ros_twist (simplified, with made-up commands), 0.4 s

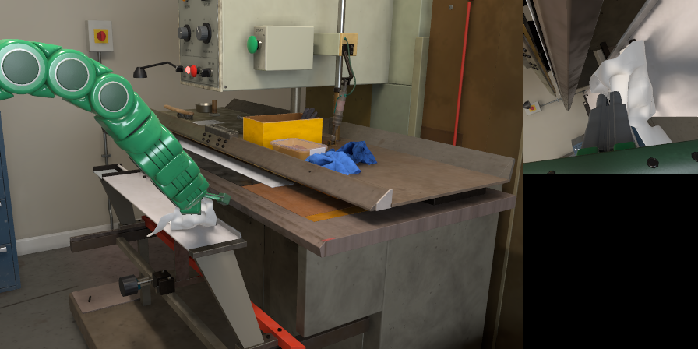R 856 265 864, 45 77 -45, -21 -39 -89, 2. Camera 306 -976 1295, 51 82 -25, 85 -52 1

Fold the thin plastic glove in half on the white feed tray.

twist: {linear: {x: 0.003, y: -0.036, z: -0.075}, angular: {x: -0.09, y: 0.06, z: 0.00}}
gripper: {position: 0.005}
